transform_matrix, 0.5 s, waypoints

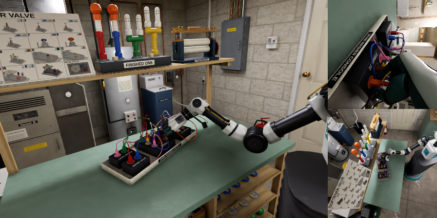R 700 -167 88, 68 -11 -72, 17 98 2, 16, tips 15 25 124, 15 69 126, 6 43 74, -10 40 66, -21 39 60. Base. Camera 264 633 547, 46 -82 -32, -88 -47 -6
matrix: -0.712 0.173 0.681 0.700 0.138 0.985 -0.106 -0.167 -0.689 0.018 -0.725 0.088; gripper: 0.016; thumb: 0.015 0.025 0.124; index: 0.015 0.069 0.126; middle: 0.006 0.043 0.074; ring: -0.010 0.040 0.066; little: -0.021 0.039 0.060
base: 0.000 0.000 0.000

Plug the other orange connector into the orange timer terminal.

matrix: -0.712 0.173 0.680 0.661 0.138 0.985 -0.106 -0.189 -0.688 0.018 -0.725 0.169; index: 0.015 0.068 0.125; middle: 0.006 0.043 0.075
